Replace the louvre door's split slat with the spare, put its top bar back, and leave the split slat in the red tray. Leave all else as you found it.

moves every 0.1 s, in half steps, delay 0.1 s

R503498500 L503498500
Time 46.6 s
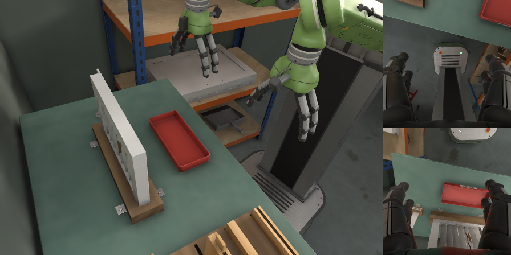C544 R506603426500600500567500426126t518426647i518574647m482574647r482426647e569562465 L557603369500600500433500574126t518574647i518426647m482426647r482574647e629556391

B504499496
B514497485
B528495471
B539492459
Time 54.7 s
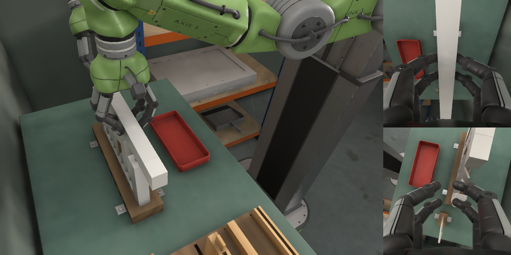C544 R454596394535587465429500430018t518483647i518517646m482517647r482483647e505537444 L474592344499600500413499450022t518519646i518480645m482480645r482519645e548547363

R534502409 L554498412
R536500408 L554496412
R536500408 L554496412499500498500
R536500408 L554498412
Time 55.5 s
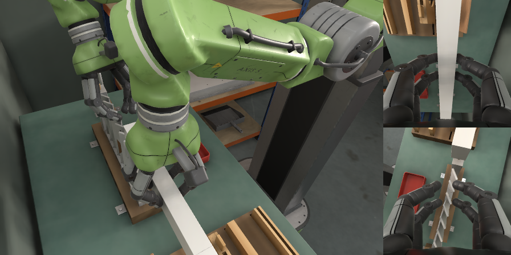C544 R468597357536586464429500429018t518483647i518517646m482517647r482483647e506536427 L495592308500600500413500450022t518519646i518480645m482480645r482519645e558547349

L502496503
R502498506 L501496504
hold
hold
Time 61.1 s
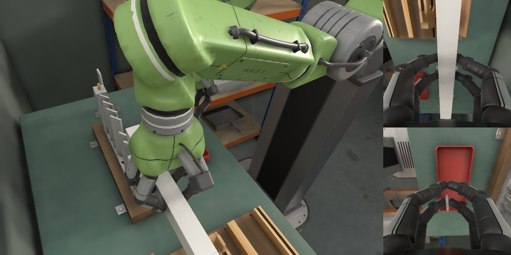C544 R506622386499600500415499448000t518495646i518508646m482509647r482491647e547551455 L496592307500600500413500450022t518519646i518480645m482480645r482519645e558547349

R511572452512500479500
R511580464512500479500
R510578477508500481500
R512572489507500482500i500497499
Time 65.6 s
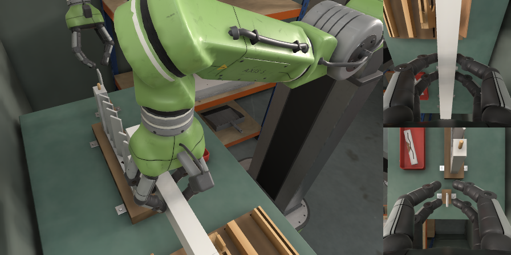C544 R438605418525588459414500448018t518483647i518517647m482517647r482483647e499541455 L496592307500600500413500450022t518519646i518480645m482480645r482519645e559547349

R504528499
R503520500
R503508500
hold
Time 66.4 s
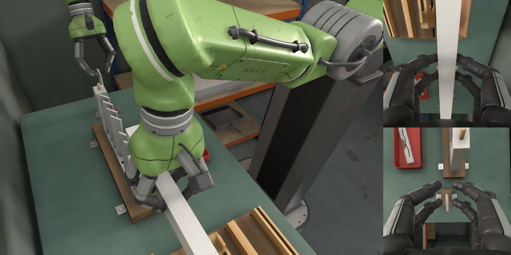C544 R439612418524588459413500450013t518486647i518515647m482515647r482485647e500544455 L495592307500600500413500450022t518519646i518480645m482480645r482519645e559547349

Rt500506500i500494500m500495500r500506500
Rt500506500i500494500m500495500r500506500
Rt500506500i500494500m500495500r500506500
R503488500t500502499i500497499m500499499r500502499
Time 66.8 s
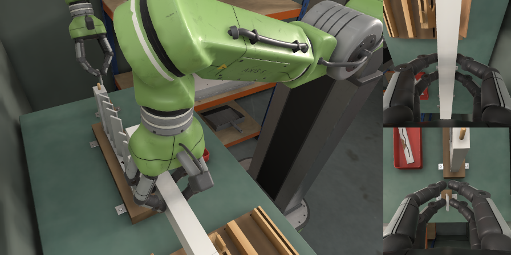C544 R439612418524588459413500450000t518493647i518508647m482510647r482491647e500544455 L495592307500600500413500450022t518519646i518480645m482480645r482519645e559547349

R503468500t500503498i500494497m500494497r500506497
R503452500i500495497
R503448500
R504460502m500495498
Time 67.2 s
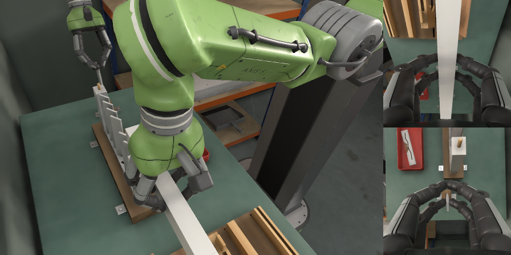C544 R439605418524588459413500450000t518494646i518507646m482510646r482492647e500541455 L495592307500600500413500450022t518519646i518480645m482480645r482519645e559547349

hold
R503494500
hold
hold
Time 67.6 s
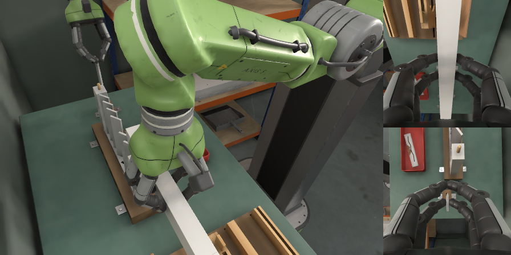C544 R439601418524588459413500450000t518494646i518507646m482510646r482492647e500539455 L496592307500600500413500450022t518519646i518480645m482480645r482519645e559547349

Lt500488496i500520492m500519492r500483494
hold
hold
R493494478500492500500
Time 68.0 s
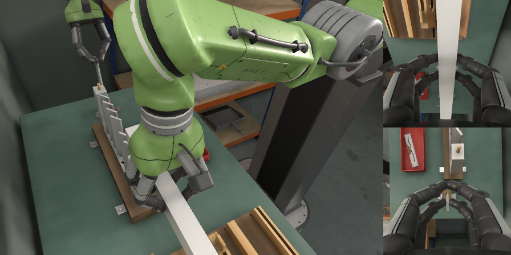C544 R439601418524588459413500450000t518494646i518507646m482510646r482492647e500539455 L495592307500600500413500450022t518519646i518481645m482481645r482519646e559547349

R479488443500482500500 Li500518492m500517493r500484494
R469482416500474503500 Lt500488496i500517493m500517494
R469482406500470503500
R488484401498470501500 Lm500516494
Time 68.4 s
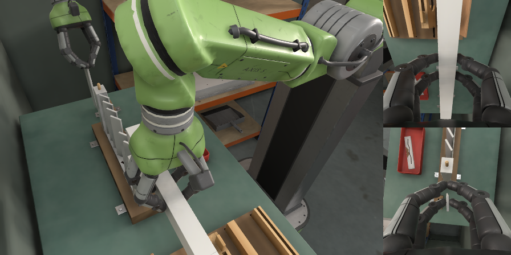C544 R434599405530588462421500438000t518494646i518507646m482510646r482492647e492535449 L495592307500600500413500450022t518519646i518481645m482481645r482519646e559547349

R514486402498472501500 Lt500489496r500485495
R539492405498472504500
R554494409498474504500
R560496410498474501500 Li500516494
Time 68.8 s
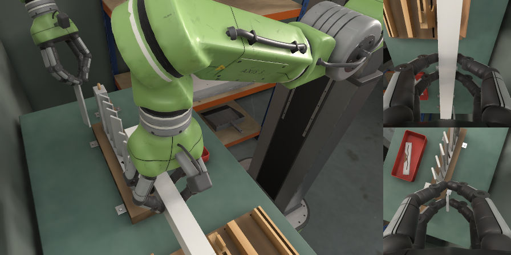C544 R437598385537588469437499422000t518494646i518507646m482510646r482492647e485528436 L495592307500600500413500450023t518520646i518481645m482481645r482520646e559547349

R558496411500474500500i500497498
R556498415500476500500
R558498421500478500500
R559498443498484501500t500502499 L501498502
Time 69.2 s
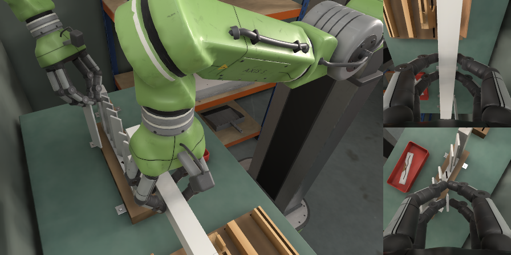C544 R450598366542588477452500412000t518494646i518507646m482510646r482492647e487525423 L496592307500600500413500450023t518520646i518481645m482481645r482520646e559547349

R559496468498492501500
R562498489
R560498497
R550504500
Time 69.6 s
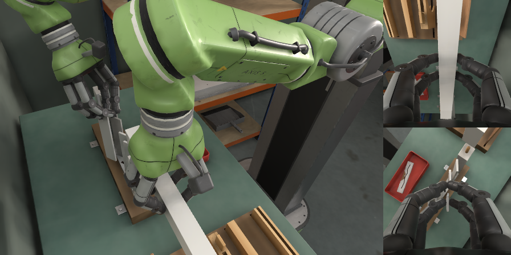C544 R462598358543588479457499410000t518494646i518507646m482510646r482492647e494527419 L496592307500600500413500450023t518520646i518481645m482481645r482520646e559547349

R534508499
R519508498
hold
hold
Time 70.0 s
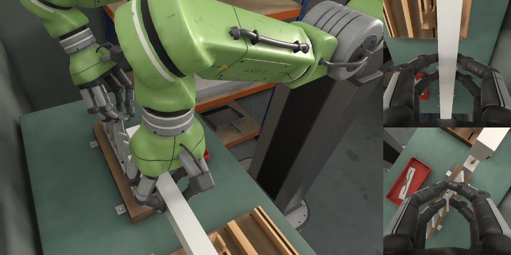C544 R468599358543588479457499410000t518494646i518507646m482510646r482492647e500530420 L496592307500600500413500450023t518520646i518481645m482481645r482520646e559547349

Lm500515495
hold
hold
hold
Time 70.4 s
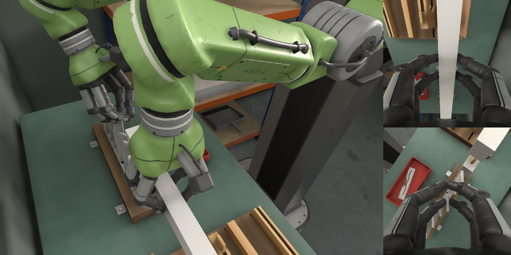C544 R468599358543588479457499410000t518494646i518507646m482510646r482492647e500530420 L496592307500600500413500450023t518520646i518481645m482481645r482520646e559547349

R504498505
hold
hold
hold
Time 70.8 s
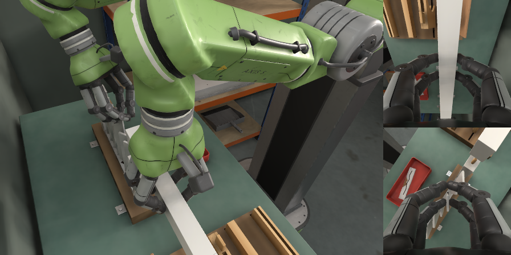C544 R468599358543588479457499410000t518494646i518507646m482510646r482492647e500530420 L496592307500600500413500450023t518520646i518481645m482481645r482520646e559547349

Li500515495
Ri500496499
hold
R504498499
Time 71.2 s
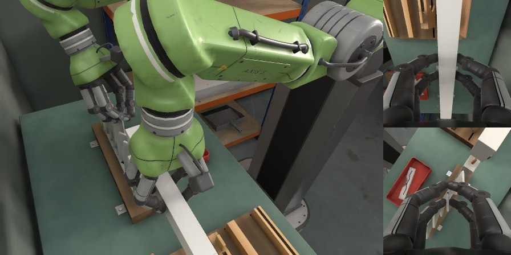C544 R468599358543588479457499410000t518494646i518507646m482510646r482492647e500530420 L496592307500600500413500450023t518519646i518481646m482481645r482520646e559547349

R508498497 Lm500514495
R508500497e499512496 Lr500486495e496496498
R506504501e498516497
R502504503e498514497 Le496496498
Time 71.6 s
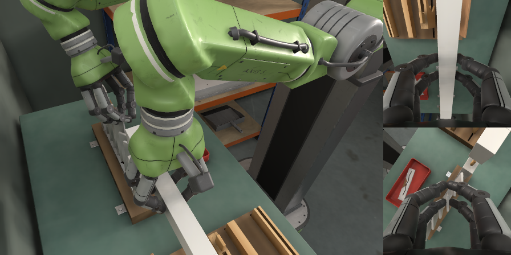C544 R469600357543588479457499410000t518494646i518507646m482510646r482492647e500531420 L496592307500600500413500450023t518519646i518481646m482481645r482520646e559546349

R502502503e496512498 Le496494498
R502502503
R502504503
R502506503
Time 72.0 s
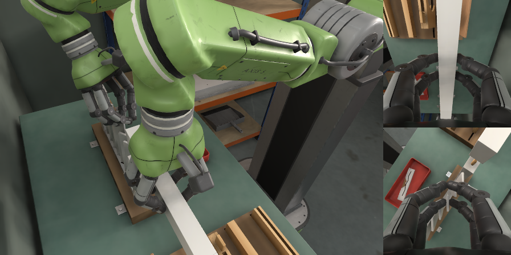C544 R469601357543588479457499410000t518494646i518507646m482510646r482492647e501534420 L496592307500600500413500450023t518519646i518481646m482481645r482520646e559546349

R502510503
R502508503
hold
hold
